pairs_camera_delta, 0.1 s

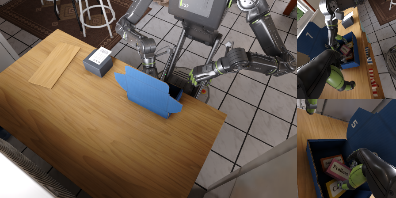R 27 -45 1008, 0 52 85, 18 84 -51, 46, tips 15 5 125, 15 88 126, 6 43 74, -10 41 65, -22 40 58. L 228 -77 935, 0 52 85, 99 14 -8, 42, tips 15 -7 124, 15 -85 126, 6 -43 74, -10 -40 66, -21 -39 59. Base. Camera 918, 0 -52 -85

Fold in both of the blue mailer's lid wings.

R: position x=-9 y=-33 z=-22 rotation rx=+0.1 ry=-1.8 rz=-3.0 grip=-1 thumb thumb_x=+0 thumb_y=+0 thumb_z=+0 index index_x=+0 index_y=+0 index_z=+0 middle middle_x=+0 middle_y=+0 middle_z=-1 ring ring_x=+0 ring_y=-1 ring_z=+1 little little_x=+0 little_y=+0 little_z=+1 | L: position x=+0 y=+0 z=+0 grip=-1 thumb thumb_x=+0 thumb_y=+1 thumb_z=+0 middle middle_x=+0 middle_y=+0 middle_z=+0 ring ring_x=+0 ring_y=+0 ring_z=+0 little little_x=-1 little_y=+0 little_z=+0 | base forward=+0 left=+0 turn_left=+0.0
